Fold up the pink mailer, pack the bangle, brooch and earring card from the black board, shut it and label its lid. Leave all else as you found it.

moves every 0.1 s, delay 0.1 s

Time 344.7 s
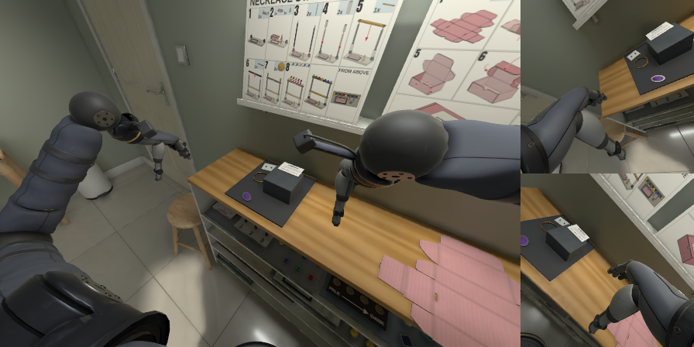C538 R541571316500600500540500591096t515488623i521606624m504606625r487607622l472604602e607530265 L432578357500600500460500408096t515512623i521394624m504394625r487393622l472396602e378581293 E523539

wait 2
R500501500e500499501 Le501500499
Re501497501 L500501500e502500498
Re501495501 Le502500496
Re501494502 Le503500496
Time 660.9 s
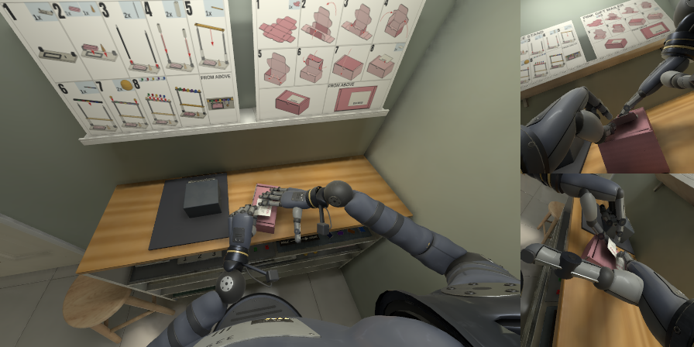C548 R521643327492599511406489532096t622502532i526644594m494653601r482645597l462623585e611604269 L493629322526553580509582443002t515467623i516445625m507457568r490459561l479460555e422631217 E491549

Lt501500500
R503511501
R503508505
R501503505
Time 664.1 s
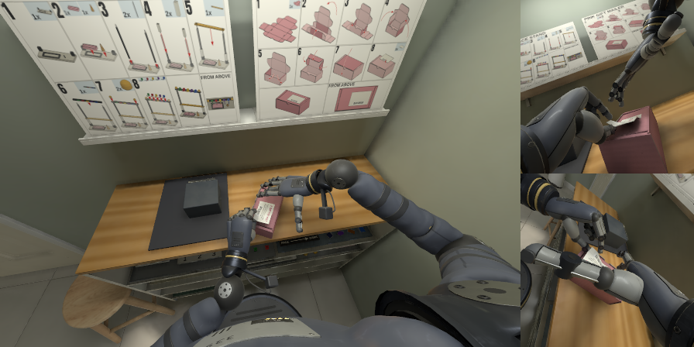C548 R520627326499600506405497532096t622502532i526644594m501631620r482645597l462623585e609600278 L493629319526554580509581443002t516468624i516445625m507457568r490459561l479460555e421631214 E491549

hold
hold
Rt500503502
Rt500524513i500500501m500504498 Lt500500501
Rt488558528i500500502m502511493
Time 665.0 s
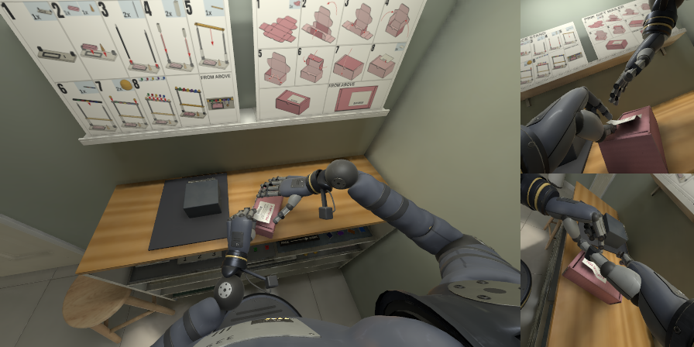C548 R520627326499600506405497532035t572597572i527644597m504650606r482645597l461623585e609600278 L493629319526554580509581443002t516467625i516445625m507457568r490459561l479460555e421631214 E491549

Rt486505503i500498502m501502498
Rt497496508i501492509m500481513r501491509l500498502 Lt499501499
Rt494489514i502485514m500424521r503449524l502480514
Rt486483517i502473520m501392485r506404503l511436514
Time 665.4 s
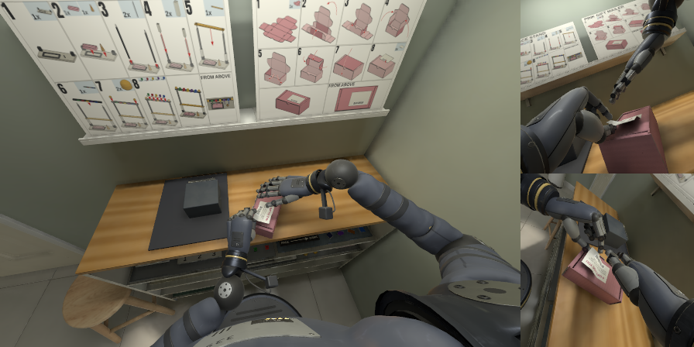C548 R520627326499600506405497532026t559600578i528639602m504642612r483640602l460621587e609600278 L493629319526554580509581443002t516468624i516445625m507457568r490459561l479460555e420631214 E491549

Rt475482513i501479514m501411449r507404455l517417481
Rt479487506i501486508r506442442l514437456
Rt488492502i500492504l509475455
Ri500494503m500500492
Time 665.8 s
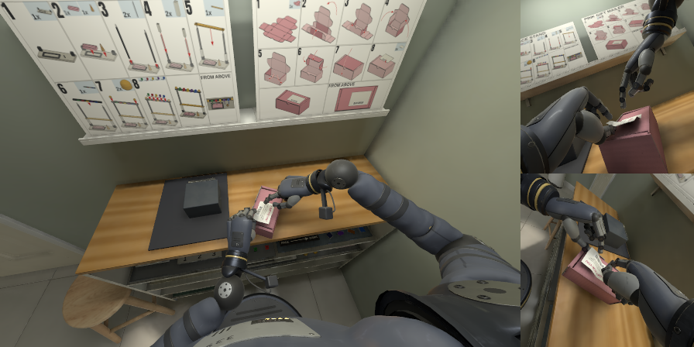C548 R520627326499600506405497532000t533581594i529614619m505539570r491537565l477536561e609600278 L493629319526554580509581443003t515468624i516445625m507457568r490459561l479460555e421631214 E491549

Rt500497501m500501494r500501494l501502494
R498503502499500501500l500501498 Lt500499501
R496509505498500502500t500499500
R495513507498500502500
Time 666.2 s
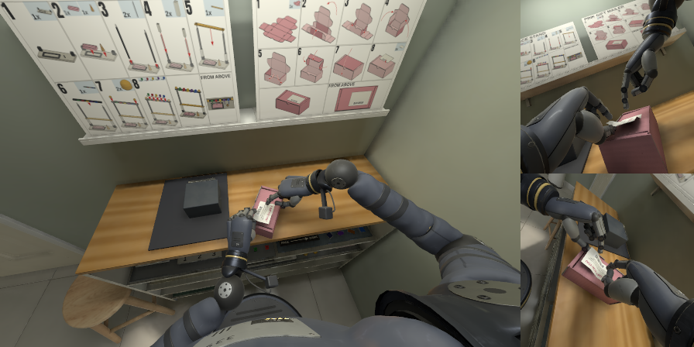C548 R519628327498600505405496532000t533578595i529610621m505540565r491537560l478538555e608601278 L493629319526554580509581443002t515468624i516445625m507457568r490459561l479460555e421631214 E491549

R494514507498500502500
R494514506498500502500
R495513505498500502500
R497512504499500502500 Lt501500499
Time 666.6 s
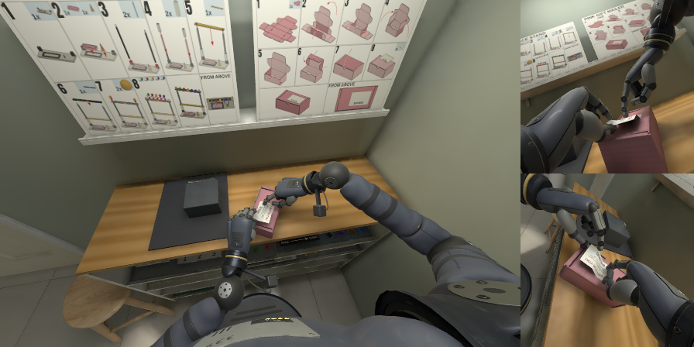C548 R517635330494600501405494532000t533578594i529610621m505540564r491538559l478538555e605604278 L493629319526554580509581443002t515467625i516445625m507457568r490459561l479460555e421631214 E491549

R499511502
R501513501i499500500
R501514500 L499500501
R501515500i498497501
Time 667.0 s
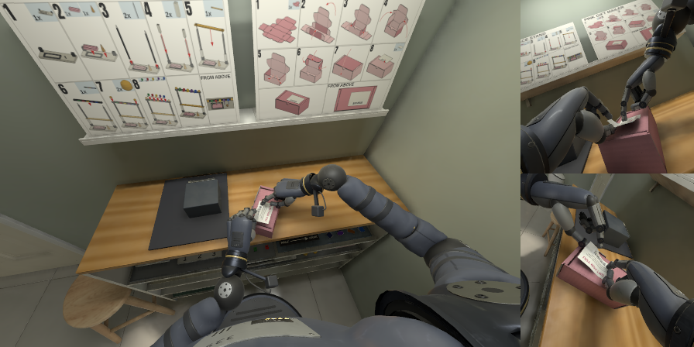C548 R516636331490599502406489532000t533578594i531613620m505540564r491538559l478538555e605605277 L492629319526553580509582443002t516467624i516445625m507457568r490459561l479460555e420631215 E491549

R501517500i497497502
R501517500498501495500i497497502
R501516500i496493504 Lt500501500
Ri496490505
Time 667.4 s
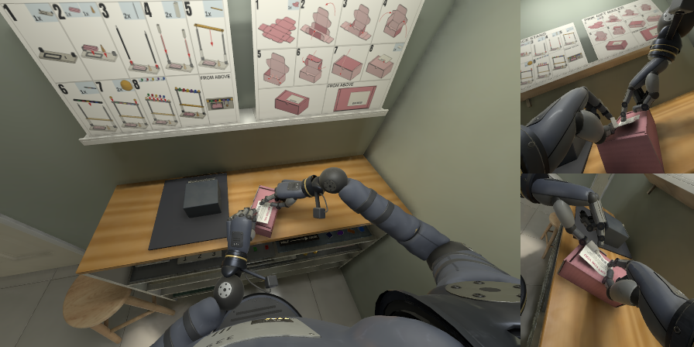C548 R516638331487599503406487532000t533578594i531618618m505540564r491538559l478538555e606605276 L492629319526553580509582443001t516467624i516445625m507457568r490459561l479460555e420631215 E491549

R500514500
Ri495489505
Ri495488505
Ri495487505 L499500501
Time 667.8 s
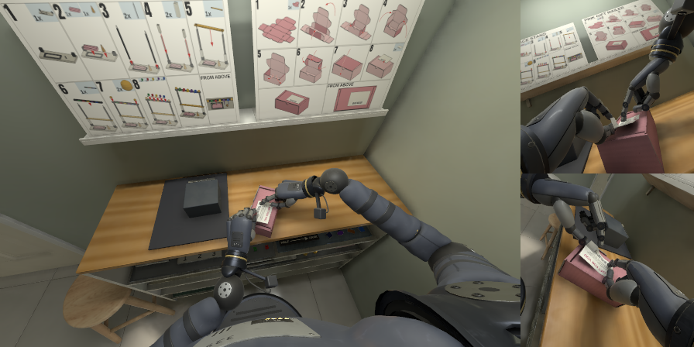C548 R516638331486599503406486532000t533578594i530617618m505540564r491538559l478538555e606605276 L492628319526553580509582443002t515468624i516445625m507457568r490459561l479460555e420631215 E491549

Ri495486505 L497500500t501500501
L496500498
Ri496486505 L496501498
L497501499t500499500
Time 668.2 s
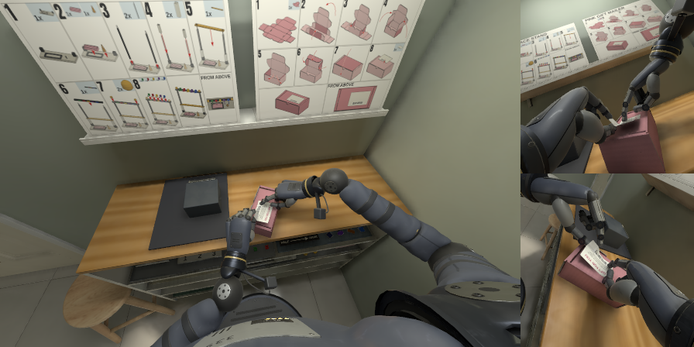C548 R516637331486599503406486532000t533578594i529616618m505540564r491538559l478538555e606605276 L491628318526553580509582443002t516468624i516445625m507457568r490459561l479460555e419630214 E491549

Ri496485505 L497501499i499496500m500500502r500500501l500500501
Ri496485506 L497500500t499499500r500500502l500501502
Ri496484506 Li499495500m500501503r500501503l500502503
Ri496483506 L499501502m500500502r500501503l501501503
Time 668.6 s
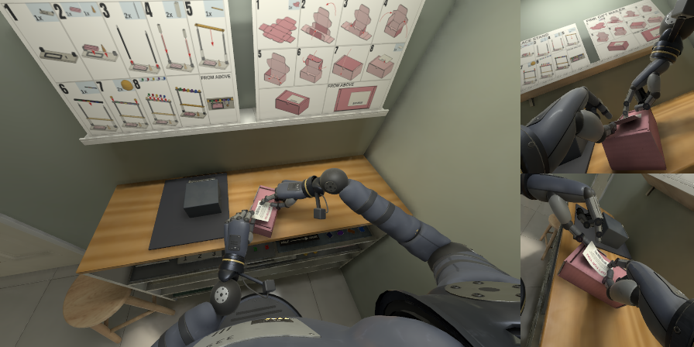C548 R516637331486599503406486532000t533578594i529615618m505540564r491538559l478538555e606605276 L491628317526553580509582443003t516467624i516442625m507457571r490459563l478460557e418630213 E491549

Ri496482507 Lm500500502r500500502
Lm499500502r500500502
Ri496481507 Lm499500502l500500501
Ri495478507
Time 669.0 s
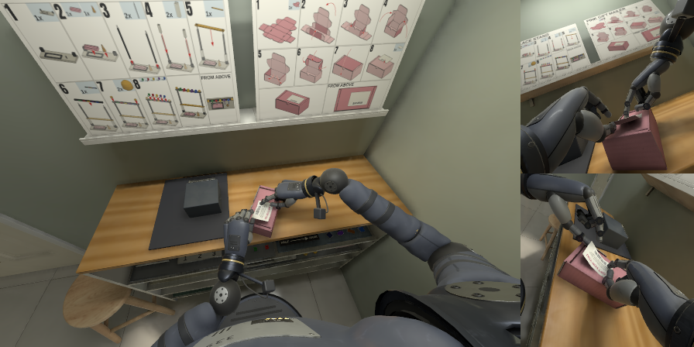C548 R516637331486599503406486532000t533578594i529615619m505540564r491538559l478538555e606605276 L491628317526553580509582443004t515467624i516440625m506457573r490460566l479461559e418630213 E491549

Ri495477507 L499502504
Ri495476507 L499502505
Ri495476507
Ri495476507
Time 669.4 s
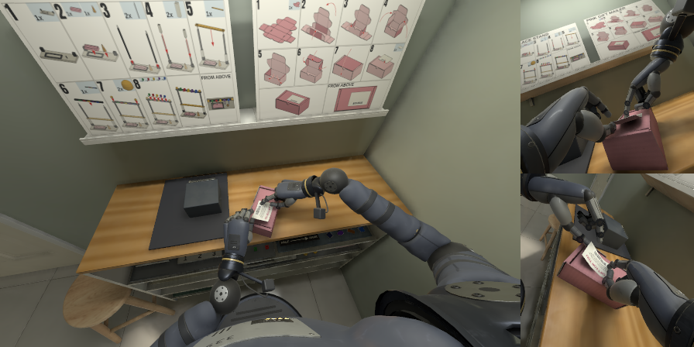C548 R516637331486599503406486532000t533578594i529613620m505540564r491538559l478538555e606605276 L490628317526553580509582443004t515467624i516440625m506457574r490460566l478461560e418630213 E491549

Ri495475507
hold
Ri495474506 L499501501
L497501499
L496501498
Ri496475506 L496500498
